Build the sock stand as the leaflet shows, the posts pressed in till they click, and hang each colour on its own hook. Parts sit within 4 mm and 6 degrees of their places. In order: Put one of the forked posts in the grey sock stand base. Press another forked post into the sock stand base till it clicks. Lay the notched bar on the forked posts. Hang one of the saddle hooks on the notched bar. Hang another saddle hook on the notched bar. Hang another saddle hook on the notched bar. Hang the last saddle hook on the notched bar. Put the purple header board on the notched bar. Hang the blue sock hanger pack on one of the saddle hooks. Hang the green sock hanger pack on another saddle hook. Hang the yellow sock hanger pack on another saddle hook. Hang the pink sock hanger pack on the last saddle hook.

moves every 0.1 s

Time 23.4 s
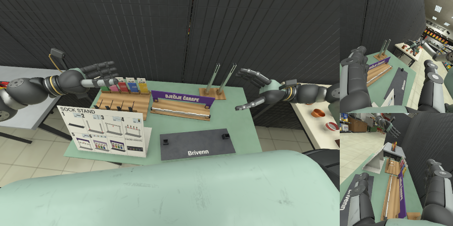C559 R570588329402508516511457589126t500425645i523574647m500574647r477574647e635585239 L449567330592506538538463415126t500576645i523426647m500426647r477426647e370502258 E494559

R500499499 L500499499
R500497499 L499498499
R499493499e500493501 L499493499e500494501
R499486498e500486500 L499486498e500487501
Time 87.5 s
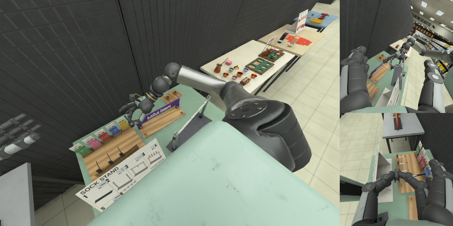C555 R450621323434556450440501580000t500490644i523578645m500508646r477578645e569592343 L404569286556506583578463450126t500576645i523426647m500426647r477426647e378503182 E461555

B498502498
B491508492
B482516484
B472524476
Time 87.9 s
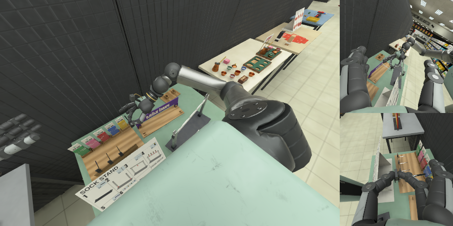C555 R450622322434556449440502580000t500490644i523578645m500508646r477578645e570592341 L404569285556507583578463450126t500576645i523426647m500426647r477426647e378503179 E461555

B465531469
B458536463
B455540460
R499500500 B453543458
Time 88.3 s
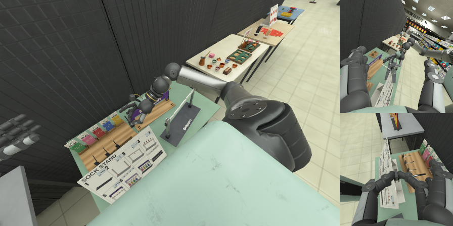C555 R450621323434556450440501580000t500490644i523578645m500508646r477578645e569592343 L404568285556506583578463450126t500576645i523426647m500426647r477426647e378503182 E461555

B453543457
B456539460
B459537462
B465531468
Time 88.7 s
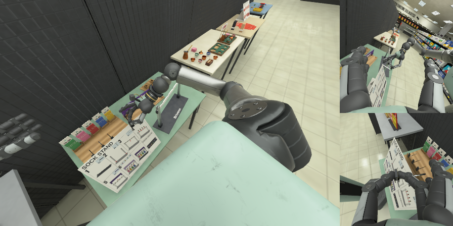C554 R450621323434556450440501580000t500490644i523578645m500508646r477578645e569592344 L404569286556506583578463450126t500576645i523426647m500426647r477426647e378503183 E461555

B471525474
B479518482
B489510490
B496505494
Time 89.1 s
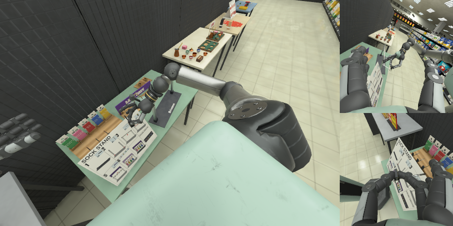C554 R449621324434556450440501580000t500490644i523578645m500508646r477578645e569592346 L404569287556506583578463450126t500576645i523426647m500426647r477426647e377504185 E461555

B496512489
B492525477
B487539465
B483548457
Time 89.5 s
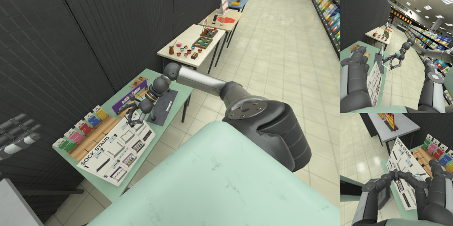C555 R449622322434556449440501580000t500490644i523578645m500508646r477578645e568592340 L404569285556507583578463450126t500576645i523426647m500426647r477426647e377503179 E461555

B480556451
B479558450
B481555451
B484549455
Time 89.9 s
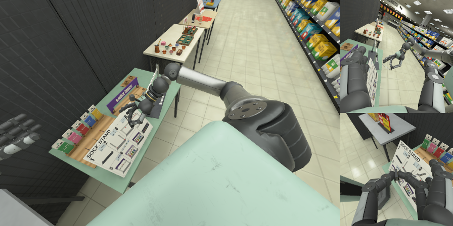C554 R450621324434556450440501580000t500490644i523578645m500508646r477578645e569592346 L404568286556506583578463450126t500576645i523426647m500426647r477426647e378503184 E461555

B487540463
B490529473
B494516484
R504499500500500501500
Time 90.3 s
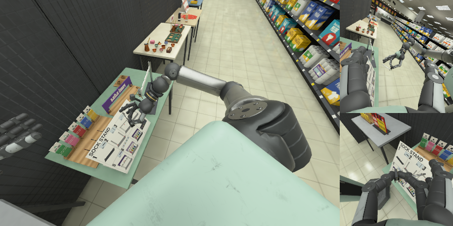C554 R450621324434556450440501580000t500490644i523578645m500508646r477578645e571592345 L405569287556506583578463450126t500576645i523426647m500426647r477426647e379503184 E461555

hold
hold
hold
hold
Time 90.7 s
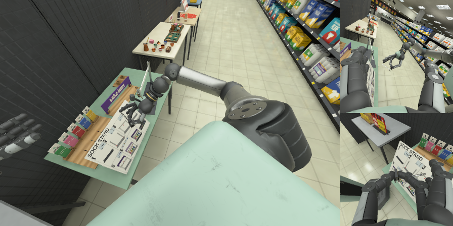C555 R449621323434556450440501580000t500490644i523578645m500508646r477578645e569592342 L404569286556507583578463450126t500576645i523426647m500426647r477426647e377503181 E461555

hold
hold
hold
hold
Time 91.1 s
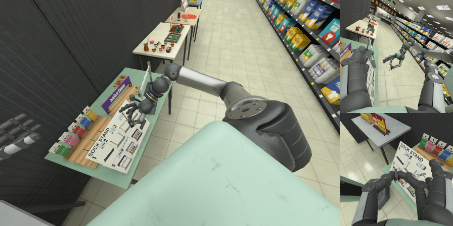C555 R450621323434556450440501580000t500490644i523578645m500508646r477578645e570592344 L404569286556506583578463450126t500576645i523426647m500426647r477426647e378503183 E461555

hold
E507496
E529483
E559466
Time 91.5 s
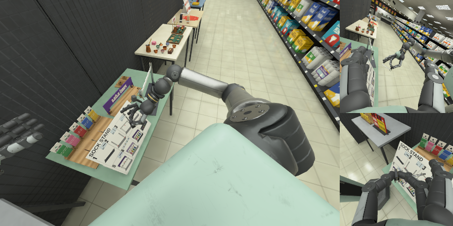C553 R453622324432556452443501582000t500490644i523578645m500508646r477578645e573593340 L406569289559507581576463447126t500576645i523426647m500426647r477426647e376503186 E463553

E583451
E588448
E572458
hold
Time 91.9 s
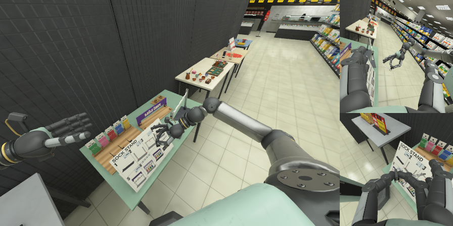C542 R487626331420556478474501597000t500490644i523578645m500508646r477578645e606597306 L431573314583506556554463424126t500576645i523426647m500426647r477426647e368507228 E483542

hold
hold
hold
hold
hold
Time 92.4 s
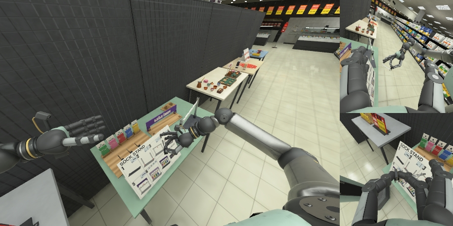C540 R494626332419556483480501598000t500490644i523578645m500508646r477578645e610597298 L437574318586506550549463421126t500576645i523426647m500426647r477426647e368508236 E486540

hold
R511493506500502500500
R523488514500504500500
R532488524500506500500
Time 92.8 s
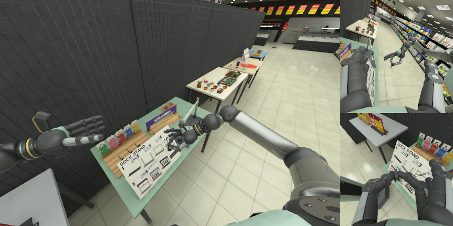C540 R500623336418556487484501599000t500490644i523578645m500508646r477578645e614595296 L437574318586506550549463421126t500576645i523426647m500426647r477426647e368508236 E486540

R537491531500508500500
R539493536501511500500
R539496538501513500500
R537498539500515499500
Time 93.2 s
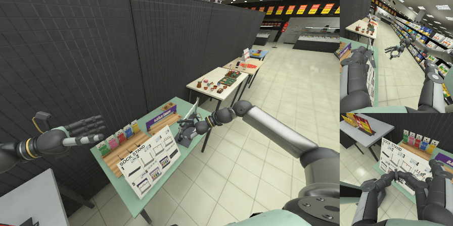C540 R517621353417556501501500600000t500490644i523578645m500508646r477578645e620588292 L437574318586507550549463421126t500576645i523426647m500426647r477426647e368508236 E486540

R534498540500517499500
R531500538501519499500
R527501535501519499500
R524501533501519499500 L500499498
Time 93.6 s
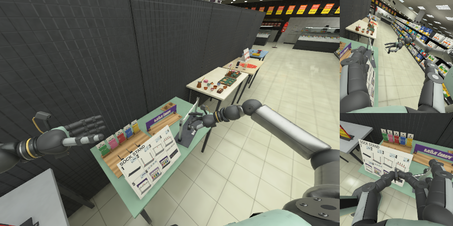C540 R530622370421557524529500596000t500490644i523578645m500508646r477578645e624586288 L437574318586507550549463421126t500576645i523426647m500426647r477426647e368508236 E486540

R521501531501520499500
R519502530501520499500
R516503528501519500500
R513503527501520500500
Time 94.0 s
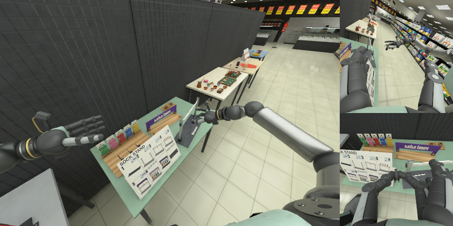C540 R538623384432557546556499583000t500490644i523578645m500508646r477578645e625586286 L437574318586507550549463421126t500576645i523426647m500426647r477426647e368508236 E486540

R511503526500520499500
R509503525500519499500
R508504524501519499500
R506505523501519499500e489511508
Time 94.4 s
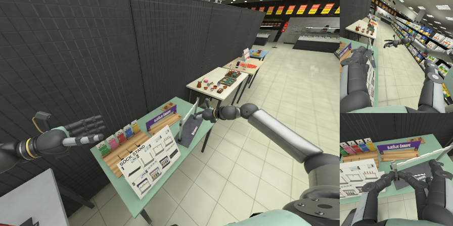C540 R543625396449558563577499564000t500490644i523578645m500508646r477578645e622591288 L437574318586507550549463421126t500576645i523426647m500426647r477426647e368508236 E486540

R504505522501519499500e486512511
R503504522501520499500e483515512
R501506522500520499500
R498506521501519499500e472525513
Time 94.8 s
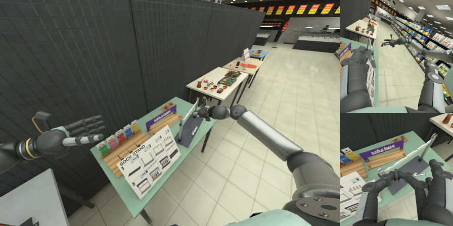C540 R544628407470558575592498539000t500490644i523578645m500508646r477578645e615597293 L437574318586507550549463421126t500576645i523426647m500426647r477426647e368508236 E486540

R496507520501519499500e465532511
R495508519501520499500e459535510
R493507519501519499500e458530510
R490509517500519499500e458524510
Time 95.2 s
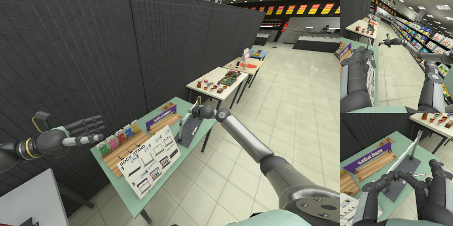C540 R542631416493558581599497511000t500490644i523578645m500508646r477578645e600610297 L437573318586507550549463421126t500576645i523426647m500426647r477426647e368508236 E486540

R489509516501520499500e461515513
R488510514501520499500e467504518
R488510512501520499500
R487510511501520499500
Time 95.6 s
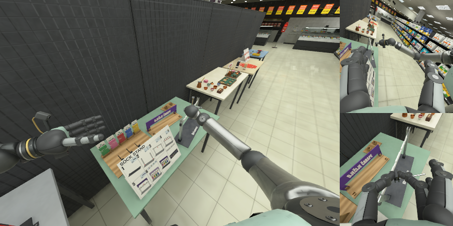C540 R537637423517558579598496481000t500490644i523578645m500508646r477578645e585613304 L437574318586506550549463421126t500576645i523426647m500426647r477426647e368508236 E486540

R486511510501520498500
R485512509501519499500e458486526
R486512507501519499500e451489522
R488514503501519499500e448490517
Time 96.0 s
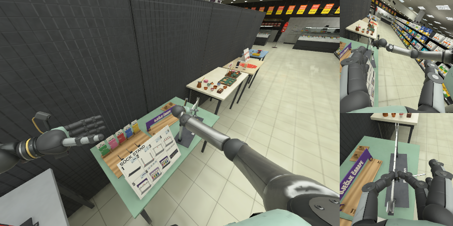C540 R531643426540558571589495454000t500490644i523578645m500508646r477578645e569607315 L437574318586506550549463421126t500576645i523426647m500426647r477426647e368508236 E486540

R491513502501517499500
R496508500501511500500
R500502499500505500500
R502501498
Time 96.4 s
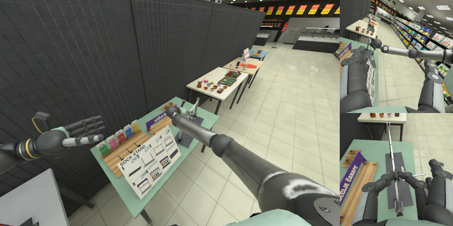C540 R530646427551557565581494442000t500490644i523578645m500508646r477578645e556604319 L437574318586506550549463421126t500576645i523426647m500426647r477426647e369508236 E486540

hold
hold
hold
R498504498501500501500
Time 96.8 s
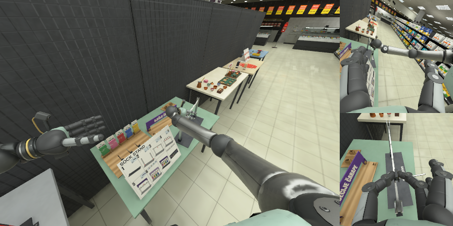C540 R530646427550557565581494442000t500490644i523578645m500508646r477578645e555604319 L437574318586506550549463421126t500576645i523426647m500426647r477426647e368508236 E486540

R497509496502500502500
R498512496
R500513497e489506496
R501513499e486506496
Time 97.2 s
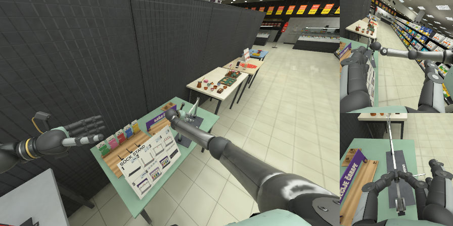C540 R528652426549557566581496442000t500490644i523578645m500508646r477578645e553606317 L437573318586506550549463421126t500576645i523426647m500426647r477426647e368508236 E486540

R502513499e487505496
R501512499e489502496
R501511498
R501506498
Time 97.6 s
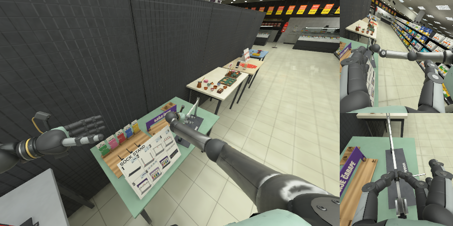C540 R528657426550557566581497442000t500490644i523578645m500508646r477578645e550608316 L437574318586506550549463421126t500576645i523426647m500426647r477426647e368508236 E486540

R502502499
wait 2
Rt500508497m500486494
Rt500503499m500495498
Rt500499500m500501500
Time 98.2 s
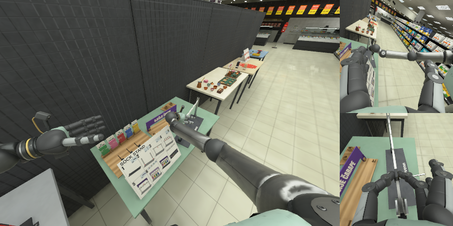C540 R528657426549557566581497442001t500490644i523578645m500509646r477578645e549608316 L437574318586506550549463421126t500576645i523426647m500426647r477426647e368508236 E486540

hold
Rt500499500
Rt500499500m500500499
Rt500497500m500503500
Rt500492500i500508496m500508500r500508496
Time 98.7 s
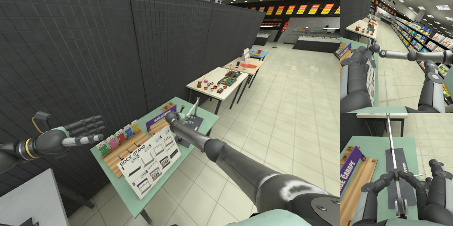C540 R528658426549557566581496442005t500488644i523578645m500511646r477578645e549608316 L437574318586506550549463421126t500576645i523426647m500426647r477426647e368508236 E486540

Rt500491500i500515491m500508500r500514493
Rt500494500i500516491m500506500r500514492
Ri500515490m500503501r500513491
Ri500511492r500512491
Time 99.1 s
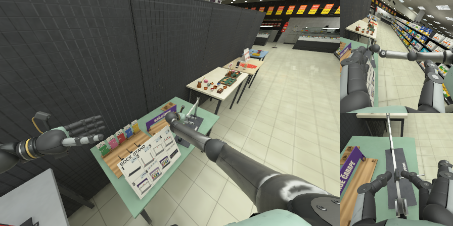C540 R528658426549557566581496442020t500480644i523595636m500518646r477592637e549608316 L437574318586506550549463421126t500576645i523426647m500426647r477426647e368508236 E486540

R500498498i500507494
R497493492i500505496r500506495
R493486485
R494477485
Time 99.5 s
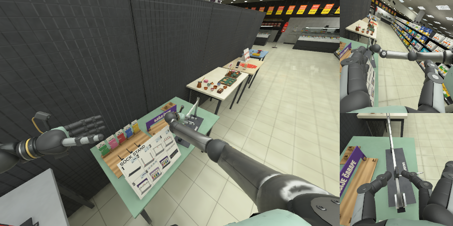C540 R527655423549557566581497442021t500480644i523602629m500519647r477601630e552608315 L437574318586506550549463421126t500576645i523426647m500426647r477426647e368508235 E486540

R496468490r500501499
R500463497
R502464501
R502468502
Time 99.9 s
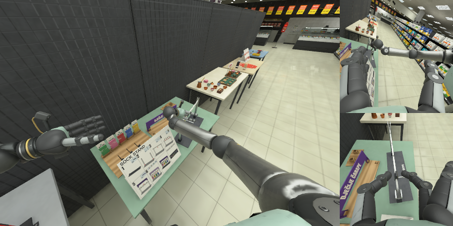C540 R525641421549557566581497442021t500480644i523602629m500519647r477602629e557604319 L437574318586506550549463421126t500576645i523426647m500426647r477426647e368508236 E486540

R502475501
R502486500
R501495499
hold
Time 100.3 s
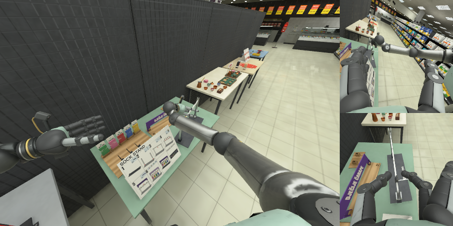C540 R526634422549557566581496442021t500480644i523602629m500519647r477602629e558602320 L437574318586506550549463421126t500576645i523426647m500426647r477426647e368508236 E486540

hold
B500500502
B500499509
B500497518
B501496528
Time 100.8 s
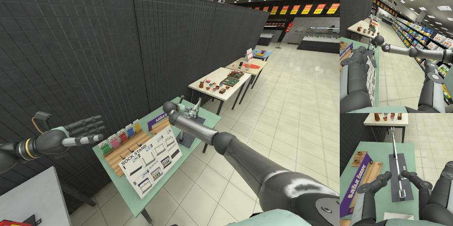C540 R526634422549557566581496442021t500480644i523602629m500519647r477602629e558602320 L437574318586506550549463421126t500576645i523426647m500426647r477426647e368508235 E486540

B501495536
B501494545
B501492553
B502491560
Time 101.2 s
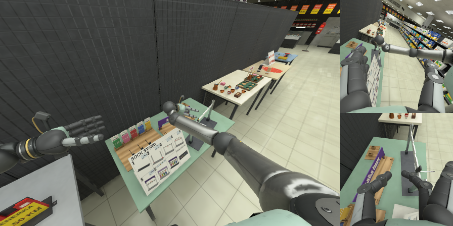C540 R526634422549557566581496442021t500480644i523602629m500519647r477602629e558602320 L437574318586506550549463421126t500576645i523426647m500426647r477426647e368508235 E486540

B502491565
B502490571
B502489574
B502489577
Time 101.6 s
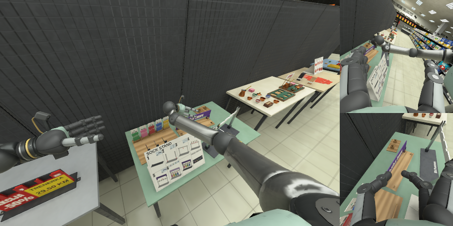C540 R526634422550557566581496442021t500480644i523602629m500519647r477602629e558602320 L437574318586506550549463421126t500576645i523426647m500426647r477426647e368508235 E486540

B502489579
B502489582
B503488582
B503489580
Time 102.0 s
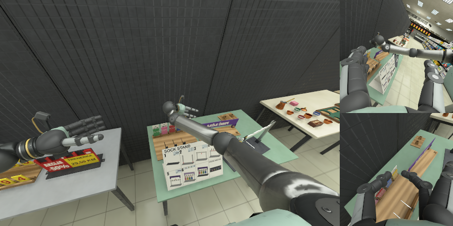C540 R526634422550557566581496442021t500480644i523602629m500519647r477602629e558602320 L437574318586506550549463421126t500576645i523426647m500426647r477426647e368508236 E486540

B502489576
B502490571
B502490567
B502491562
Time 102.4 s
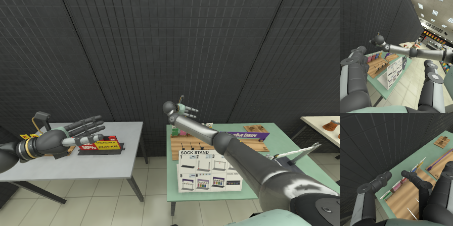C540 R526634422550557566581496442021t500480644i523602629m500519647r477602629e558602320 L437574318586506550549463421126t500576645i523426647m500426647r477426647e368508236 E486540

B501492555
B501494548
B501495540
B501496531
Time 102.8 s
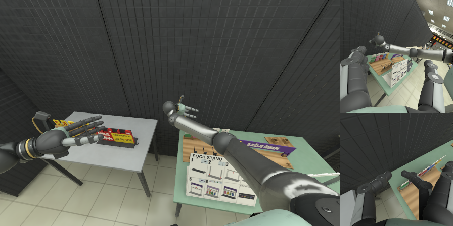C540 R526634422550557566581496442021t500480644i523602629m500519647r477602629e558602320 L437574318586506550549463421126t500576645i523426647m500426647r477426647e368508236 E486540

B500497522
B500498513
hold
hold
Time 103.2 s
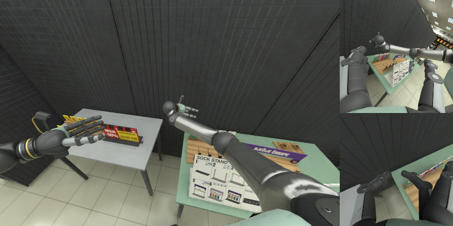C540 R526634422550557566581496442021t500480644i523602629m500519647r477602629e558602320 L437574318586506550549463421126t500576645i523426647m500426647r477426647e368508236 E486540

hold
hold
hold
E499500
E486500
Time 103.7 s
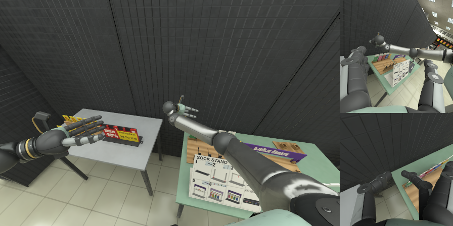C540 R526634422549557566581496442021t500480644i523602629m500519647r477602629e558602320 L437574318586506550549463421126t500576645i523426647m500426647r477426647e368508236 E486540

E460500
E426500
E396500
E377500
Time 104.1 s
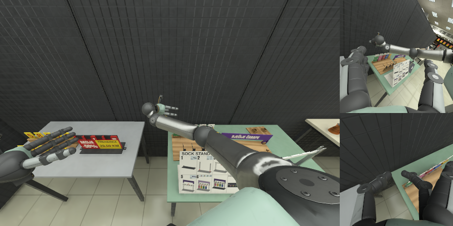C540 R476634423531557576593496465021t500480644i523602629m500519647r477602629e533602332 L416574299571506571567463436126t500576645i523426647m500426647r477426647e371508202 E472540

E376500
E392500
E422500
hold
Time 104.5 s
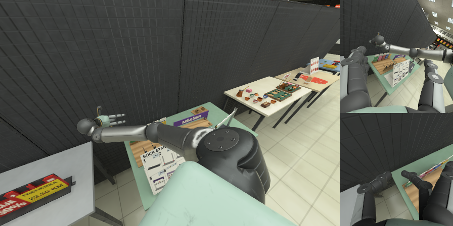C540 R388634390492557582599496512021t500480644i523602629m500519647r477602629e481602337 L393574253530506595589463475126t500576645i523426647m500426647r477426647e398508147 E444540

hold
hold
hold
hold
hold
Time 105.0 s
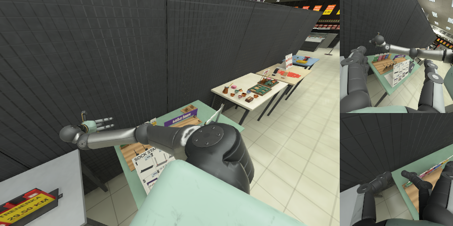C540 R377634382487557581598496519021t500480644i523602629m500519647r477602629e473602336 L392574246523506597591463481126t500576645i523426647m500426647r477426647e404508140 E440540

hold
R505491490500494500500
R509484480500487500500
R515488477499484500500
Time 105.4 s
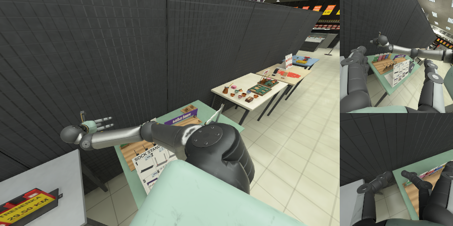C540 R380630377477557579595496531021t500480644i523602629m500519647r477602629e479602340 L392574246523506597591463481126t500576645i523426647m500426647r477426647e404508140 E440540

R520496477499482500500
R524506480499481500500
R525513484499481500500
R525518488500481500500
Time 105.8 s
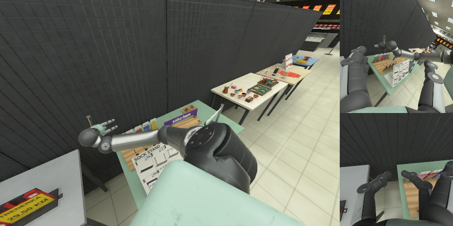C540 R388634368455558568582497556021t500480644i523602629m500519647r477602629e497612343 L391574246523506597591463481126t500576645i523426647m500426647r477426647e403508140 E440540

R526520491500481500500
R526520494499481500500e553541465
R526520496499481501500
R528522498499481501500
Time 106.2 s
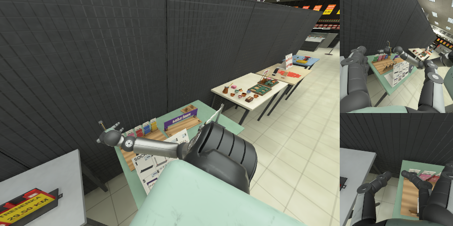C540 R399642366438558552563498578021t500480644i523602629m500519647r477602629e520629328 L391573246523506597591463481126t500576645i523426647m500426647r477426647e403508140 E440540

R528522500500481500500e534520463
R527521502500481500500e529508480
R527522503499481500500e526500494
R527522504499481500500e525494505
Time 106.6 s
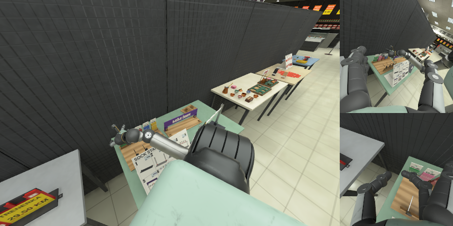C540 R410652366425558533539498592021t500480644i523602629m500519647r477602629e534635318 L391574247523506597591463481126t500576645i523426647m500426647r477426647e403508140 E440540

R527522504499481500500e524490513
R528521504499481500500
R528521505499481500500
R527520506499481500500
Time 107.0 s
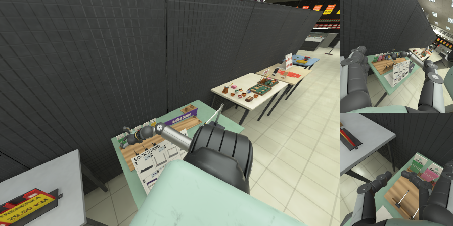C540 R421662367419558510512498599021t500480644i523602629m500519647r477602629e545630323 L391574246523506597591463481126t500576645i523426647m500426647r477426647e403508140 E440540

R527522506499480500500
R527522507499481500500
R527522508499481500500
R527522507499481500500
